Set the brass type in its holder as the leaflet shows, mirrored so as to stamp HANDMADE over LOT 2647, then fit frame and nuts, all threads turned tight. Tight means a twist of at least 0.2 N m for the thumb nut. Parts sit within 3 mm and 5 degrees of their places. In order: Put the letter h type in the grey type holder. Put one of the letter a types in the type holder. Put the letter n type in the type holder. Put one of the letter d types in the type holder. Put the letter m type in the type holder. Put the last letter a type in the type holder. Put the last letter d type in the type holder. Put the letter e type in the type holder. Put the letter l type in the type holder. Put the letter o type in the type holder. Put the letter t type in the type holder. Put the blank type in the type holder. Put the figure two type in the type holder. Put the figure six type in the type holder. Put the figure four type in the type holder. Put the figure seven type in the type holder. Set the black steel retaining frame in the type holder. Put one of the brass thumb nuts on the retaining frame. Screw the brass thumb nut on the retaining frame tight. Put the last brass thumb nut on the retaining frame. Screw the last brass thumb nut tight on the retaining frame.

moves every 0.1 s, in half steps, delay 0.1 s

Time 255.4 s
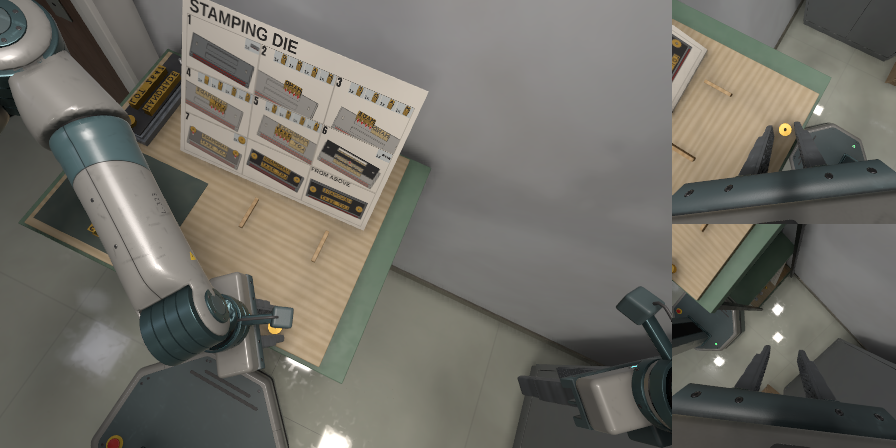C569 R586631241500600500598500518050e589575156 L490667262529596506521500402038e421584324

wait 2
L497502497
L496508496
L496518496
L497526497
L497532497e501524499
L497534500e501520499
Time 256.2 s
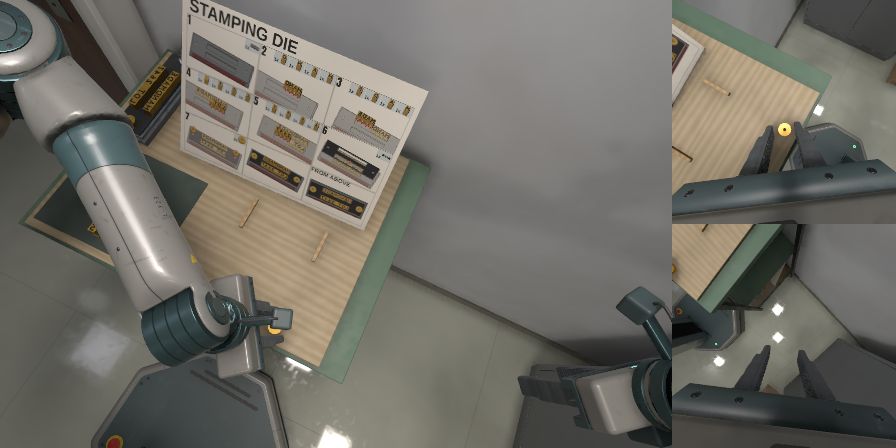C569 R586631241500600500598500518050e588575156 L490670262529596506521500402038e421587324

L497526500
L497518500
L497510497
L499504499500500500462
hold
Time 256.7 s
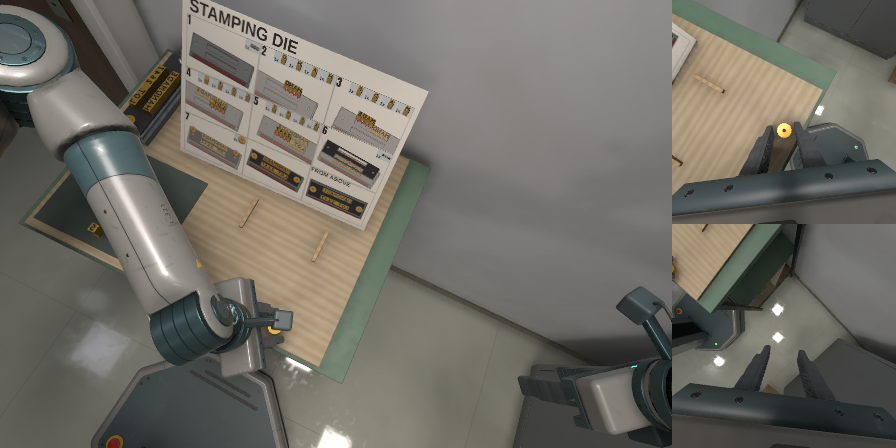C569 R586631241500600500598500518050e588575156 L490675262529596506521500402038e421589323

L497500500
hold
L497498500
L497486500
L497472500
L499458499
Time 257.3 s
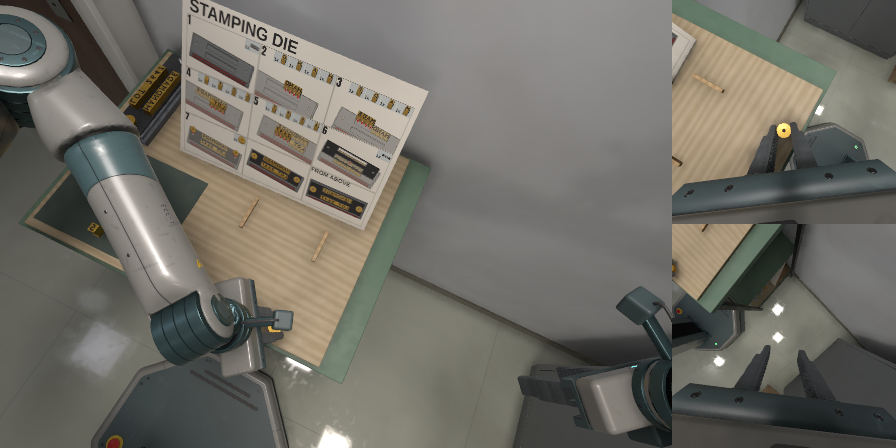C569 R586631241500600500598500518050e588575156 L490674262529596506521500402024e421588323

L496450499
L482446505
L467446515
L442450536
L424454558e395458539
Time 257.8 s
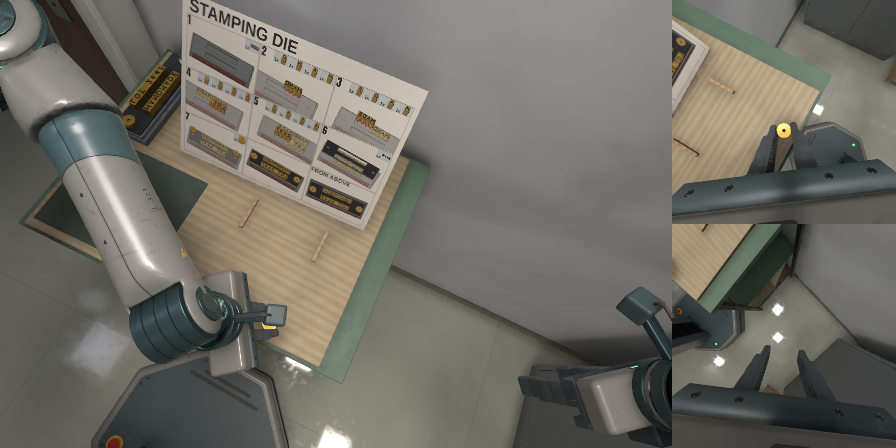C569 R586631241500600500598500518050e588575156 L486664264529596507521500402024e416581326

Re502500504 L412462582e366458541
L409470604e343462539
L411478619e331468531
L415490629e325476523
L420494633e332484510
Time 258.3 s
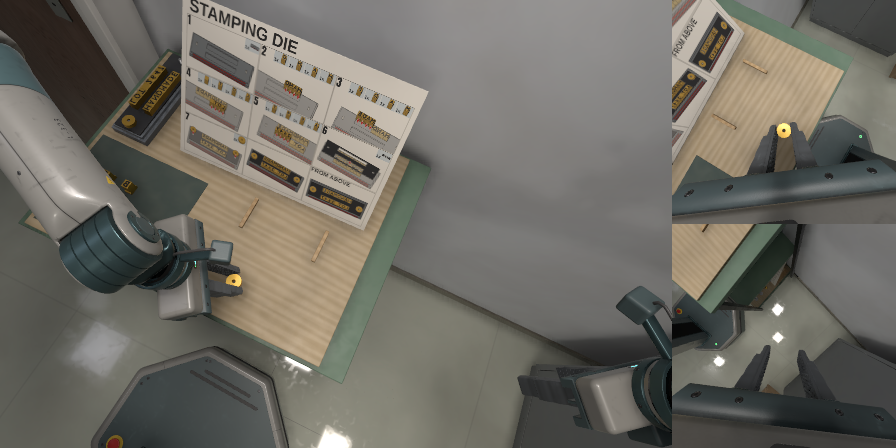C569 R585631241500600500598500518050e588575156 L469659284529596506520500402024e386574333

L420496636e339486500
L414498630e341488491
L404496624
L395498618
L392498613501496499500
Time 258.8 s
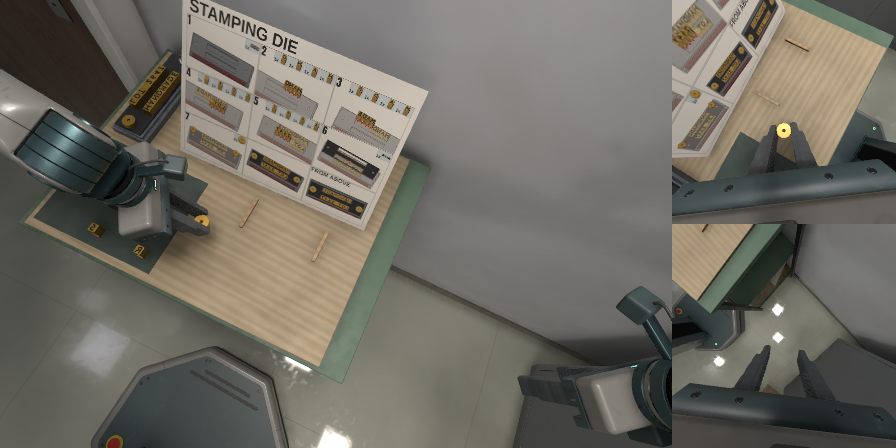C569 R586631241500600500598500518050e588575156 L454658307529596506520500402024e360572332

L396498617500492500500
L406498621500486500500e394500464
L419498624501476501500e421498470
L431498627501466501500e447500478
L442498626501454501500e467502486
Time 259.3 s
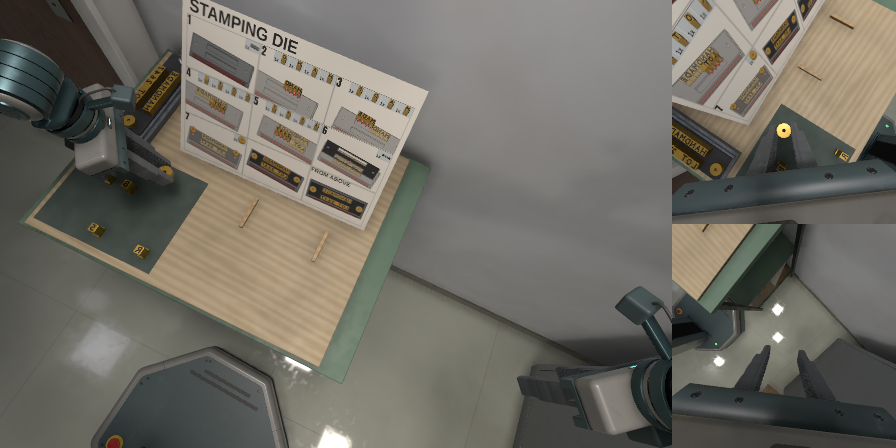C569 R585631241500600500598500518050e588575156 L436658331529595508529500404024e335572325

L448498623501444501500e478500491
L452498619503436500500
L453498615503430500500
L454498613503426500500
L457498610500422500500
